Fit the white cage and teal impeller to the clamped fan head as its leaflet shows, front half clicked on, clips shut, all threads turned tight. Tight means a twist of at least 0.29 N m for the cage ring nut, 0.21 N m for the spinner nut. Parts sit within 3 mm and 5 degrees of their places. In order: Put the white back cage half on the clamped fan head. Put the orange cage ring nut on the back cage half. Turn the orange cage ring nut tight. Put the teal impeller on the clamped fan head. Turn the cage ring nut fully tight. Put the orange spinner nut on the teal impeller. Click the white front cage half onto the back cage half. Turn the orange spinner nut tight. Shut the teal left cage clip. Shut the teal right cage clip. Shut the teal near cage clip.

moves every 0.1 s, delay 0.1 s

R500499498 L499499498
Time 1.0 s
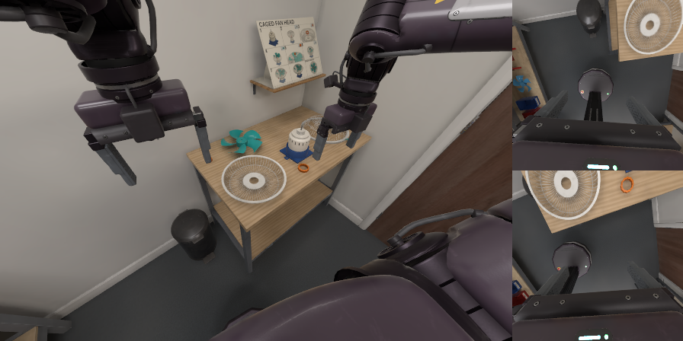C545 R554574342501600500590499543110e594496278 L465552302500600500590500544110e436480222 E474545

B500499500
B501495501
B503490502
B504484503
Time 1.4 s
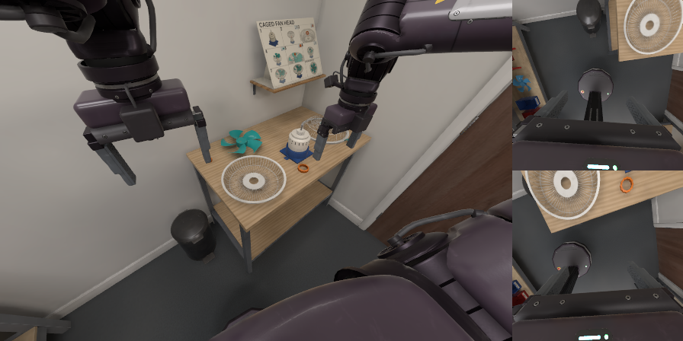C545 R554574342501600500590499543110e595496278 L465551302500600500590500544110e437480223 E474545

R501501501 L502501501 B505480504
B507475506
B508470507
B509466507
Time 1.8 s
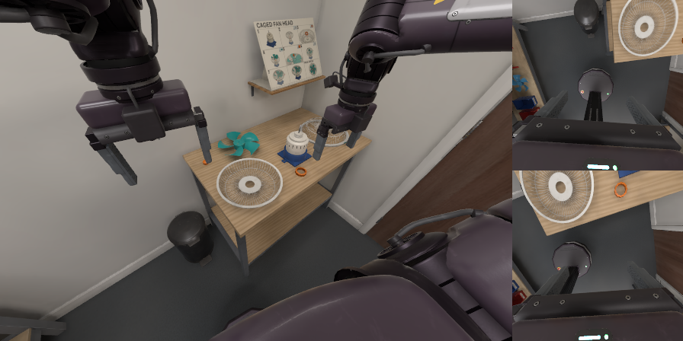C545 R554574343501600500590499543110e595496278 L465552302500600500590500543110e437480223 E474545

B510463508
B511459509
B511455510
L500499499 B512452510
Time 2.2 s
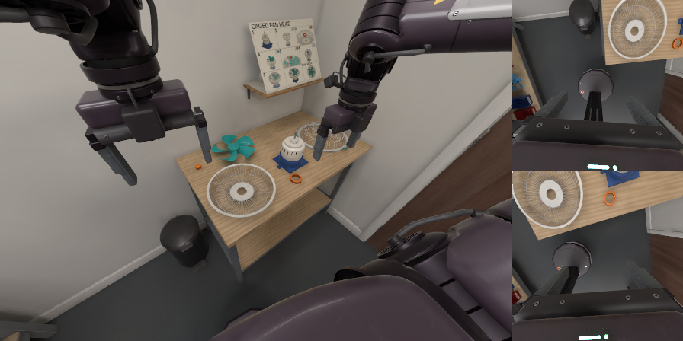C545 R554574342501600500590499543110e595496278 L465552302500600500590500543110e437480223 E474545

B513449510
B514446511
B515444512
B516443513
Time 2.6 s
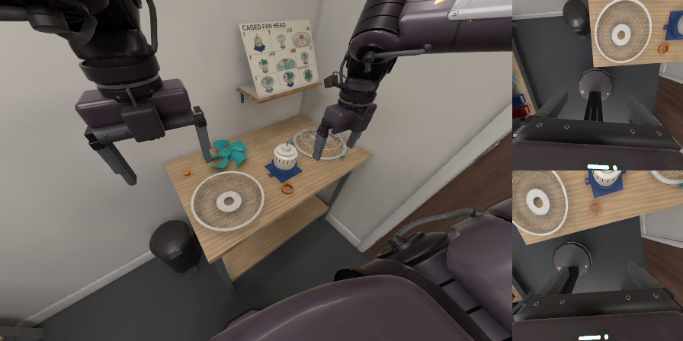C545 R554574342501600500590499543110e594496278 L465552302500600500590500544110e436480223 E474545

B516441513
B516440513
B515440513
B515440512
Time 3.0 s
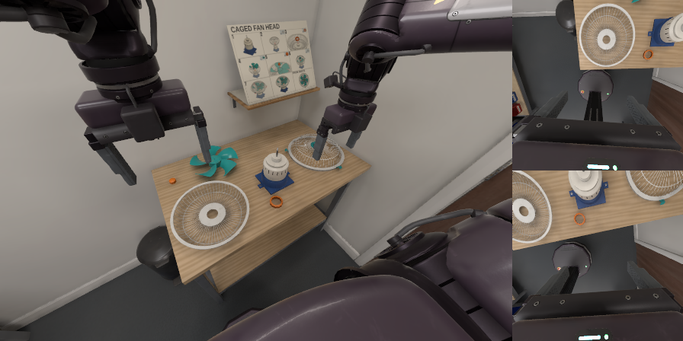C545 R554574342501600500590499543110e594496278 L465552302500600500590500543110e436480222 E474545

B516440512
B516441513
B516443513
B515444512
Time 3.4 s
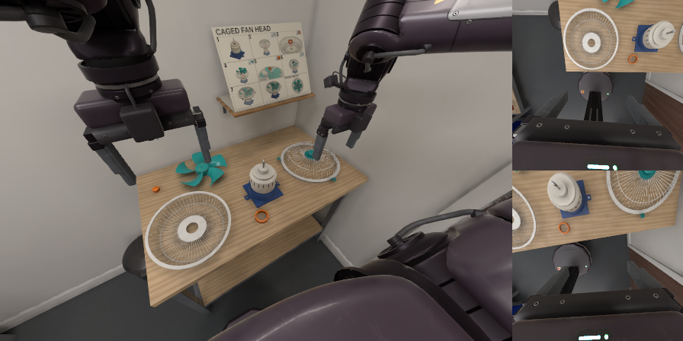C545 R554574342501600500590499543110e594496278 L465552302500600500590500544110e436480222 E474545

B514446511
B513448511
B513451511
B512454510
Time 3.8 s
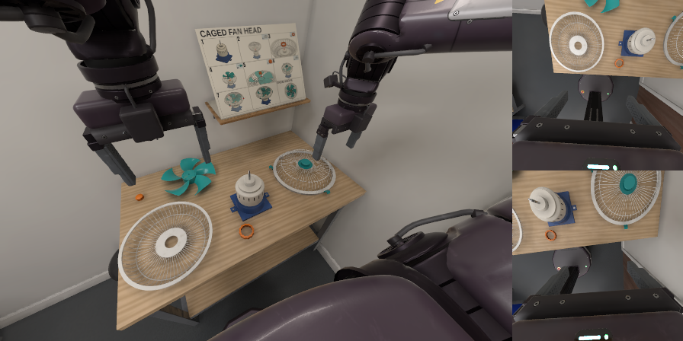C545 R554574342501600500590499543110e594496278 L465551302500600500590500544110e436480222 E474545

B511458509
B510461508
B509465507
B508470506
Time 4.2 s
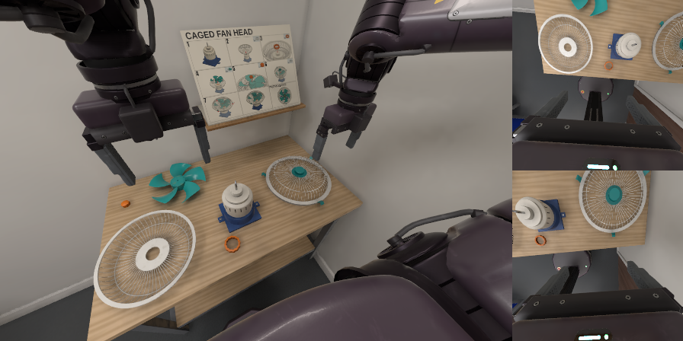C545 R553574342501600500590499543110e594496277 L465552302500600500590500544110e436480222 E474545

B507475506
B505479505
B504483504
B503488502
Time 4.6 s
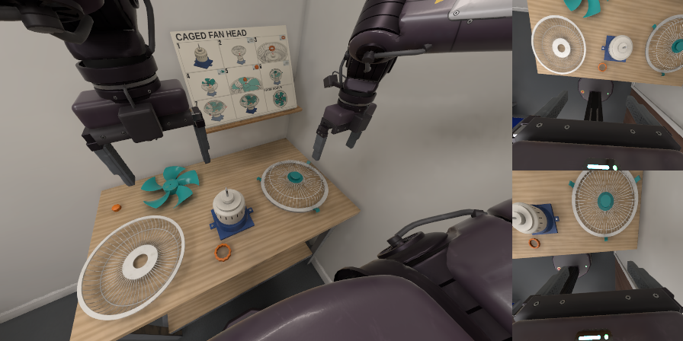C545 R553574342501600500590499543110e594496277 L465552302500600500590500544110e436480222 E474545

B502494501
hold
hold
hold
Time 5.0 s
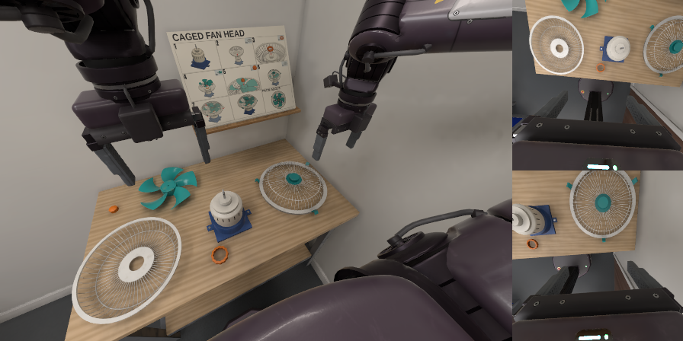C545 R553574342501600500590499543110e594496278 L465552302500600500590500543110e436480222 E474545

hold
hold
hold
hold
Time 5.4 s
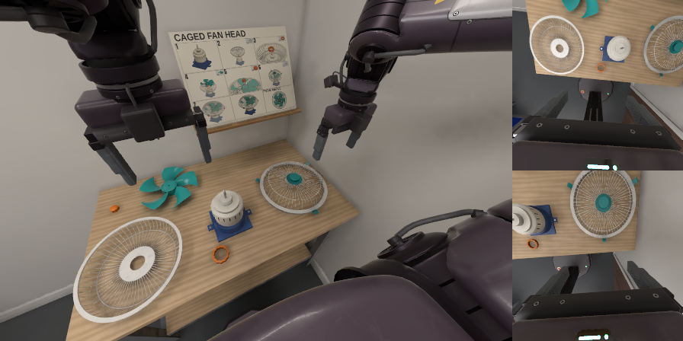C545 R554574342501600500590499543110e594496278 L465552302500600500590500543110e436480222 E474545

hold
hold
hold
E505501
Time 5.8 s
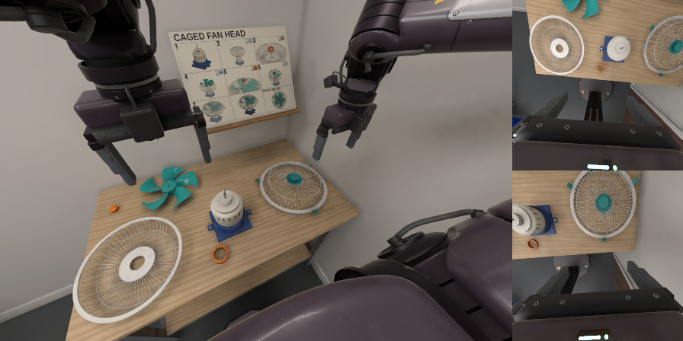C545 R554574342501600500590499543110e594496278 L465552302500600500590500543110e436480222 E474545

E524506
E548512
E562515
E554513
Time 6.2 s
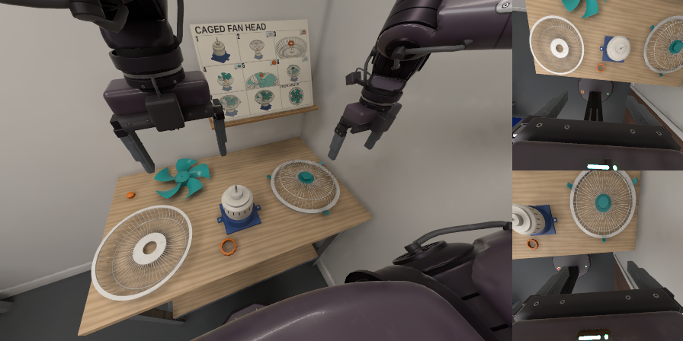C547 R571573333501600500596499529110e601496263 L477551307500600500596500529110e436479233 E484547

hold
hold
hold
hold
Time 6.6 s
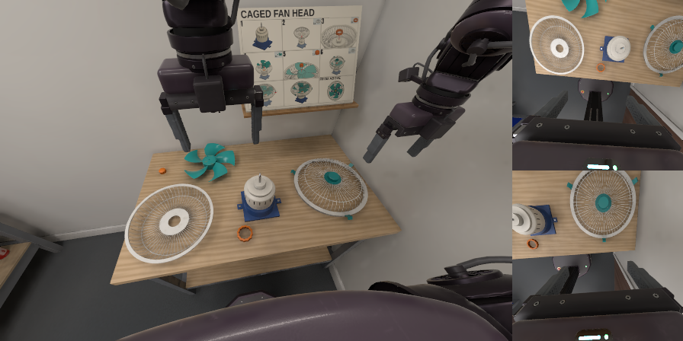C549 R582573325501600500598499518110e604495252 L486550310500600500598500518110e437479241 E490549

hold
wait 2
R492521495504483505466 L487508500500481498460
R484542491509467509500 L475517501499461496460
R480549490513462510500 L470521502498454495460e456517524
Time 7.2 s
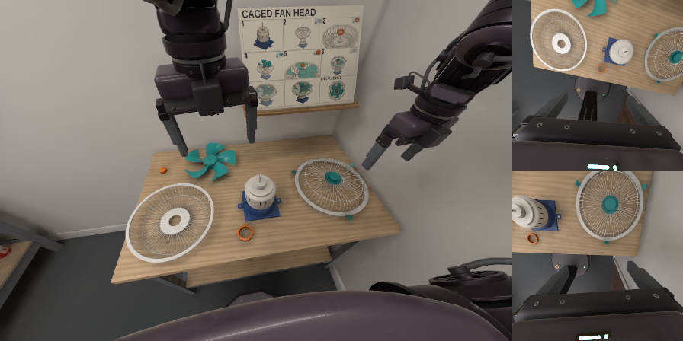C549 R579582323493600505591504541110e612503249 L480554311503600499589498545110e429481244 E490549

R480548490515462509500e529539483 L469521503498453495500e452524528
R479548491516462508500e519531483 L468522503497452496460e457525521
R479547490518462506500e512522484 L468522502496452496460
R479546489520463504500e507514489 L469522501495453496460
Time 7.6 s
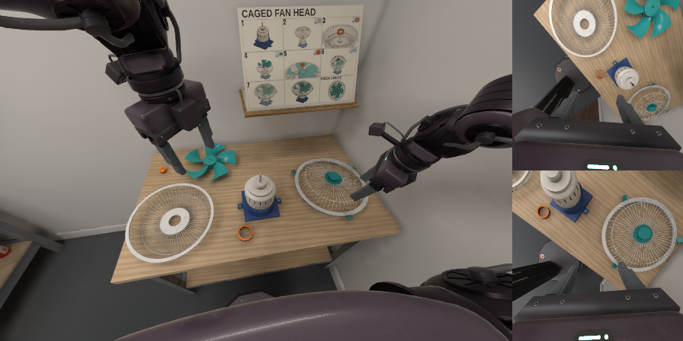C549 R571604319474595518552498585076e621517241 L467564312510599500536497593070e409491252 E490549

R479546489521464503500e505509497 L470522501494453496500
R476544490521463500500 L470522502493452496500
R472541491521462496500 L470523503492453496500
R465535492519462491500 L470524503492453495500
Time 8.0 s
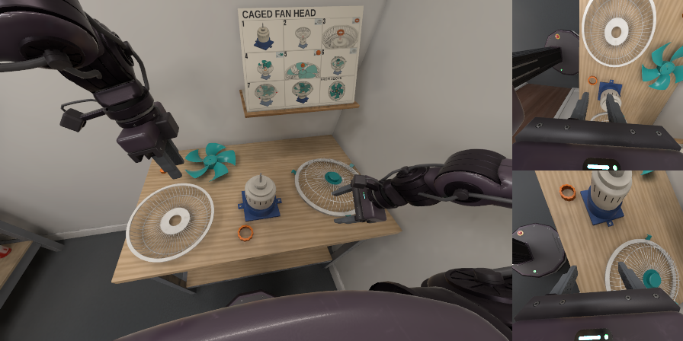C549 R560624316459587527498469595076e624523245 L454574314518598499465507593032e395502253 E490549

R459528492516464487500 L471523502491454496500
R462518493511470486500 L475520501492461497500e483519495
R468510495507477487500 L480516501493469497500e488514495
R472507496505480488500 L484513500494473497500
